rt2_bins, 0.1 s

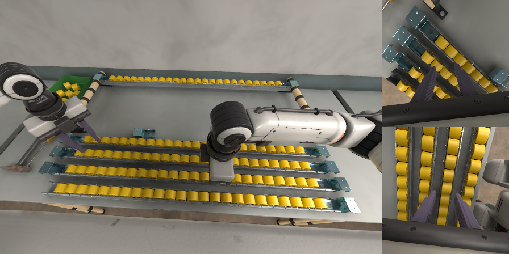R 300 -57 61, 0 0 -100, -100 1 0, 47. L 380 370 70, 0 1 -100, 77 -64 -1, 45. Base. Head 3 54. Camera 143 4 524, 58 3 -81, 5 -100 0

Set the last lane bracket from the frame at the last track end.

0 128 128 128 128 128 128 162 139 110 128 128 128 102 166 128 128 128 128 128
